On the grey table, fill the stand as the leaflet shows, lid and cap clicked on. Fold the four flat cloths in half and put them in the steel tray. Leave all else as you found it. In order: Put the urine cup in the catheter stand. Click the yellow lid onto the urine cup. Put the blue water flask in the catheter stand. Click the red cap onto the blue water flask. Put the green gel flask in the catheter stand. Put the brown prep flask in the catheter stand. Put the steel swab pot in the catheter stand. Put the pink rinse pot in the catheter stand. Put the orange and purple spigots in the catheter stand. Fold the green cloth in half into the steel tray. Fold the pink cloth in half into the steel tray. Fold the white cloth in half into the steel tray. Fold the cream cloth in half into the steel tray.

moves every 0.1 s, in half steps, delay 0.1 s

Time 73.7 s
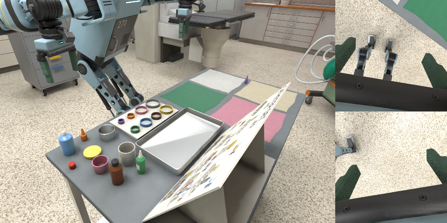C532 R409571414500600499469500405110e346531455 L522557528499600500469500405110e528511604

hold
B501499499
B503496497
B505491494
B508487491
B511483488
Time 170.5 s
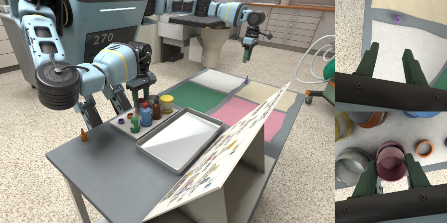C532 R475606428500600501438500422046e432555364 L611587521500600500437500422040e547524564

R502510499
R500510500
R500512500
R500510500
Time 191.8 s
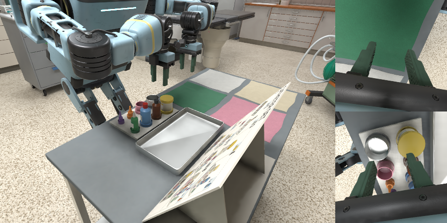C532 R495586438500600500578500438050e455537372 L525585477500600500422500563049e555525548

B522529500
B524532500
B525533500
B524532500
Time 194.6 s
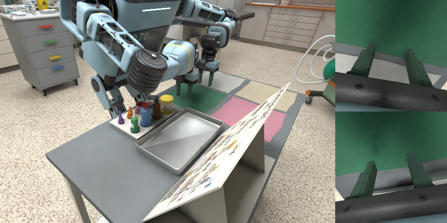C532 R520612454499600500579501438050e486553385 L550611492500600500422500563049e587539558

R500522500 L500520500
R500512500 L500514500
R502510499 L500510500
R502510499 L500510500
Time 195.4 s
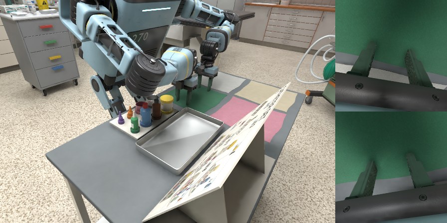C532 R520618454500600500579500438050e485555386 L550617492500600500422500563049e587541557

R502504499501500502492 L503506497499500498492
R502504499501502502493
hold
hold
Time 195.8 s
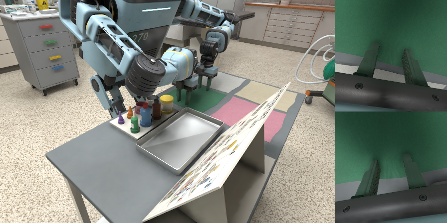C532 R521618454500600500579500438038e485555386 L550617492499600500422499563039e587542557

R499504498498500501494 L504504499499498498493
hold
hold
R500504500501500502493 L504506499499500498493
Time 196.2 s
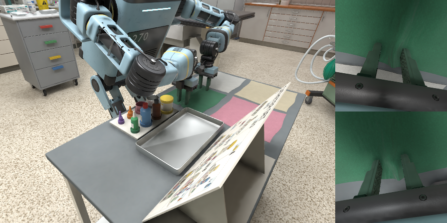C532 R521618454500600500578500438033e485555386 L550617492499600500422499563032e587542557

hold
hold
R500504500500500500494 L504506499499500498494
hold
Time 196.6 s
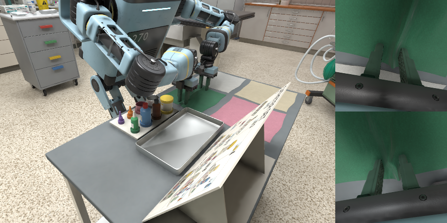C532 R521618454500600500578500438026e485555386 L550617492500600500422499563026e587542557

hold
R499504498501500502493 L506506498499500498492
hold
hold
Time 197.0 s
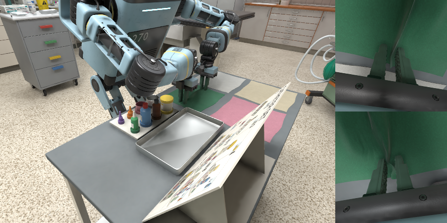C532 R521618454500600500578500438014e485555386 L550617492500600500422500563014e587542557

R500504500498500501495 L504506499499500498495
hold
hold
R498504501500500500497 L504506499500498500497
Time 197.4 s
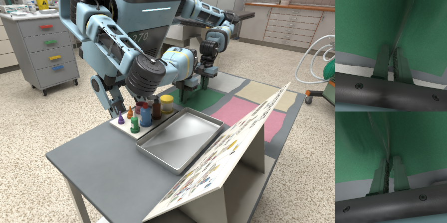C532 R521618454500600500579500438009e485555386 L550617492500600500422500563010e587542557

L504506499500498500497
R499504498501500502497 L506506498499500498497
hold
hold
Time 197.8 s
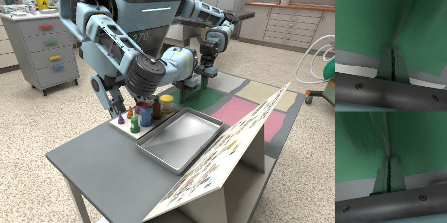C532 R521618454500600500579500438002e485555386 L550617492499600500422499563002e587542557

hold
R499498498 L506498498
R499488498e506488498 L505490496
R500476500 L502476499
R500466500 L500466500
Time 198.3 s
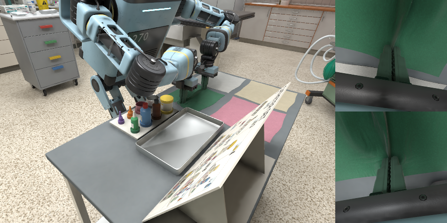C532 R521617454500600500579501438002e485555386 L550616491500600499422500563002e587541557

R500460500 L498460501
R500456500 L500454500
R502452499 L502452499
R502452499 L502452499
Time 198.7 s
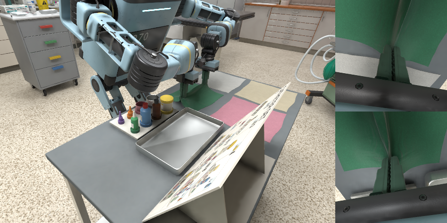C532 R521608454500600501578501438002e487551385 L550608492500600499422501563002e587537558

R505452496 L505454496e506472498
R508454494 L506454492
R515456490 L511456488
R517460486 L517460486
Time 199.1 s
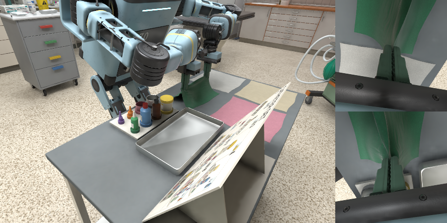C532 R522597453500600500578501438002e488545384 L551597490500600499422500563002e589532558

R521462482 L521460482
R524464482 L523462481
R523464481 L523464481
R523464481 L523466481
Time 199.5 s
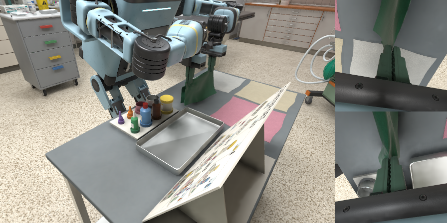C532 R526589450499600500578501438002e489540382 L556588487500600500422500563002e590528556

R521468482 L521470482
R520474486 L518474485
R514480488 L515480487
R511486491 L509484492
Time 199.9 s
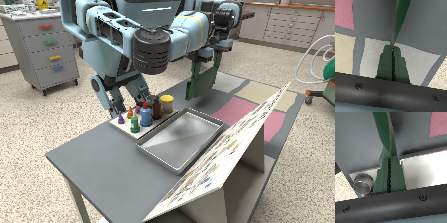C532 R531582446499600500578501438002e490536381 L560582483500600500422500563002e590524555

L505492496
R502498499
hold
hold
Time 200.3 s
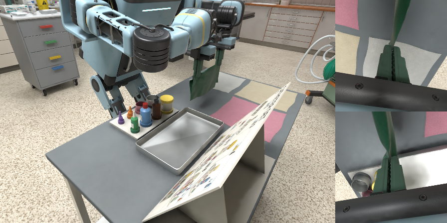C532 R533580445499600500578501438002e490535381 L562580482500600500422500563002e590523554

hold
hold
hold
hold
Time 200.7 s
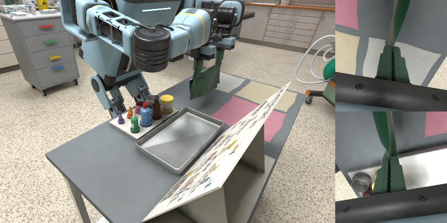C532 R533580445499600500578501438002e490535381 L562580482500600500422500563002e590524554

hold
hold
hold
hold
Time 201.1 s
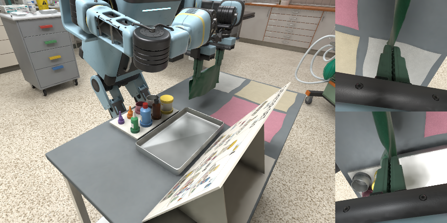C532 R533580445499600500578501438002e490535381 L562580482500600500422500563002e590524554

hold
hold
hold
hold
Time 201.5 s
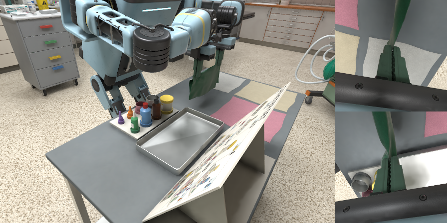C532 R533580445499600500578501438002e490535381 L562580482500600500422500563002e590524554

hold
hold
hold
hold
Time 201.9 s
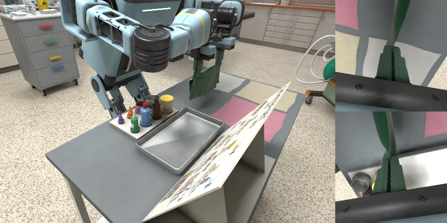C532 R533580445499600500578501438002e490535381 L562580482500600500422500563002e590524554

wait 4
R495500494 L498498494
R491498486e488492486 L491498486
R486498477 L485498476e505494465
R481498469 L480496470
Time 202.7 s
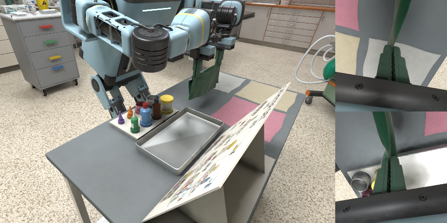C532 R532580444500600500578501438002e489534380 L561579481500600500422500563002e591524552

R475496461 L475494461
R470494455 L471494453
R465494446 L465494446
R461494438 L460494440
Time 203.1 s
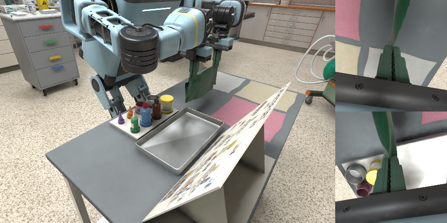C532 R527579436500600500578501438002e481533373 L556578473500600500422500563002e592523541

R460492437 L459492438
R459492438 L460492437e489492418
R457496439 L457494439e486492421
R454498439 L454498439e481498422
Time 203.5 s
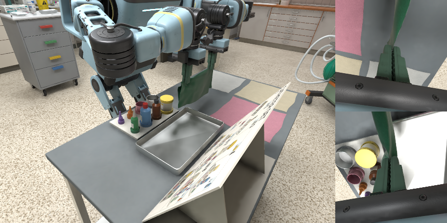C532 R518577422500600501578501438002e468532364 L547577459500600500422500563002e591523523

R453500440 L453500440e478502427
R454498442 L453498440e474500428
R453500443 L453500443e471500431
R451500442 L453500443
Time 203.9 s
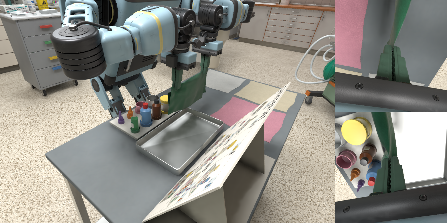C532 R509577409500600501578501438002e451531358 L537576446500600500422500563002e586522506

R453500440 L451498442498500501500
R453500443 L451500442
R453500443 L454500442
R454500445e423482502 L454500442
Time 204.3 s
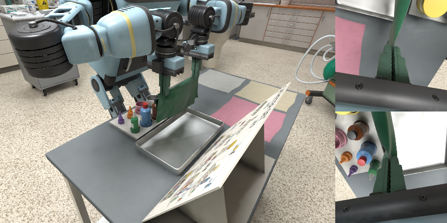C532 R498577396500600501578501438002e433529355 L527577433500600500422500563002e578523491

R458500449 L458500449
R464504457 L464504457
R476514471 L474514469
R487524482 L485524482
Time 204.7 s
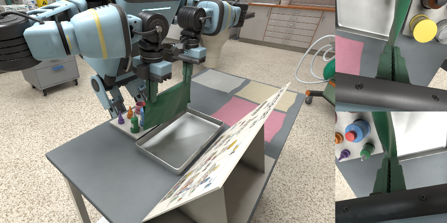C532 R489578385500600500578501438002e417526356 L518577422500600500422500563002e569523480

R495524491 L496524493
R499518498 L500520497
R500510500
hold
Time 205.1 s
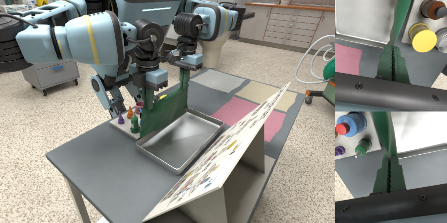C532 R487582382499600500578501438002e414528357 L516582419500600499422500563002e567526478

hold
R500500500
hold
hold
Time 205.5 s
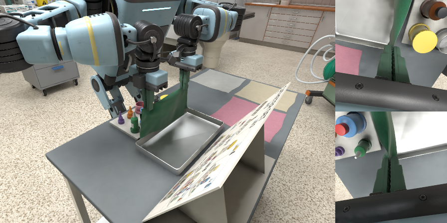C532 R487583382499600500578501438002e414528357 L516582419500600499422500563002e567526478

hold
hold
hold
hold
hold
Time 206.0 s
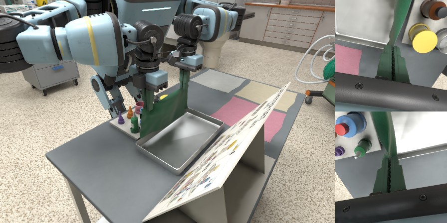C532 R487583382499600500578501438002e414528357 L516582419500600499422500563002e567526478

hold
R504504499 L504504499
R507508496 L507508496
R512512493 L512512493
R515514490 L515516490e500500500
R517516489 L517518489
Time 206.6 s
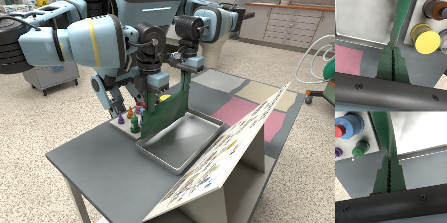C532 R489584381499600500578501438002e416528357 L518583418500600499422500563002e567527478

R518518487 L518516487
R518520487 L517518486
R518520487 L517520486
R517520486 L515520487
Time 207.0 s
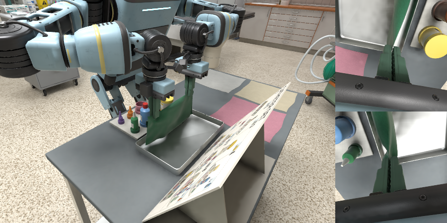C532 R493588379499600500578501438002e419530356 L521587416500600499422500563002e567528478

R517520486 L515520487
R515520487 L517520486
R515520487 L515520487
R515520487 L515520487
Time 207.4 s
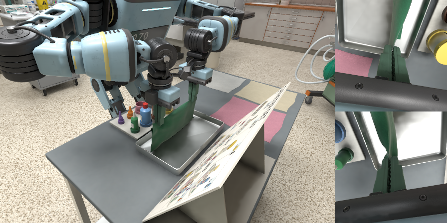C532 R496593376499600500578501438002e422532356 L525592413500600499422500563002e567530478

R517520489 L515522487
R515522490 L515522487
R514522488 L514522488
R514522488 L514522488
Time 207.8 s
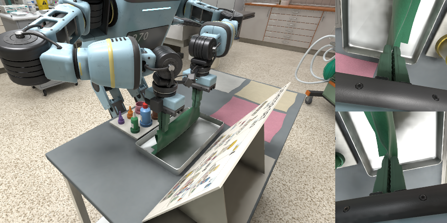C532 R500597373499600500578501438002e425535356 L528596410500600499422500563002e566533478

R512520490 L514520491
R509514492 L510514494
R506510495502500499500 L506510495
hold
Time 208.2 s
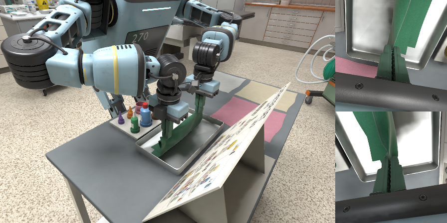C532 R502601371499600500578500438002e427536357 L531601408500600499422500563002e565535477

hold
hold
hold
R503504497 L503504497
R508508494e509496498 L508508494
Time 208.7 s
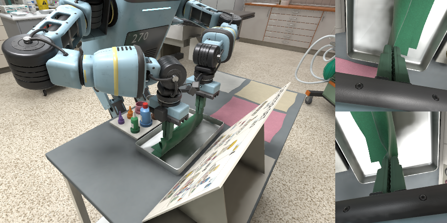C532 R502602371500600500578500438002e427537357 L531601408500600499422500563002e564535477

R512514493 L511514491
R514516488 L514518488
R515520487 L515520487
R515520487 L515520487
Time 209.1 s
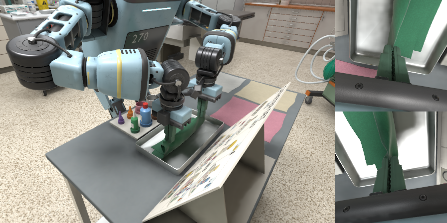C532 R505605369500600500579501438002e429537357 L533604406500600499422500563002e563537477

R517520489 L515520487
R515520487 L515520487
R515522487 L515520487
R515522487 L517520489
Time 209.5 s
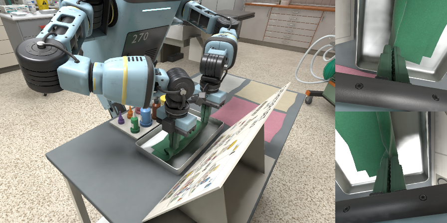C532 R508609366500600500579501438002e433539357 L537608403500600499422500563002e561539475

R515520487 L517520489
R517518489 L514518488
R511514491 L511514491e489500491
R508510494 L509510492
